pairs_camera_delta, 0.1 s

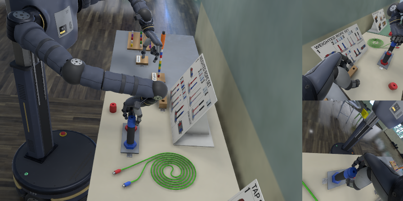R -82 82 1374, -9 80 59, -80 -41 44, 26, tips 15 18 124, 15 76 126, 7 43 74, -10 40 66, -22 39 59. L -10 -214 1643, -31 94 17, -86 -35 37, 32, tips 14 -14 124, 15 -79 126, 6 -43 74, -10 -40 66, -22 -39 60. Base. Camera 1024, 9 -81 -58

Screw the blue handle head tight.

R: position x=+0 y=+1 z=-2 rotation rx=+1.1 ry=-18.2 rz=-12.7 grip=-7 thumb thumb_x=+0 thumb_y=+4 thumb_z=+0 index index_x=+1 index_y=-6 index_z=+0 middle middle_x=+0 middle_y=+0 middle_z=+0 ring ring_x=+0 ring_y=+0 ring_z=+0 little little_x=+0 little_y=+0 little_z=+0 | L: position x=+0 y=+0 z=-1 grip=-1 thumb thumb_x=+0 thumb_y=+0 thumb_z=+0 index index_x=+0 index_y=+0 index_z=+0 middle middle_x=+0 middle_y=+0 middle_z=+0 ring ring_x=+0 ring_y=+0 ring_z=+0 little little_x=+0 little_y=+0 little_z=+0 | base forward=+0 left=+0 turn_left=+0.0
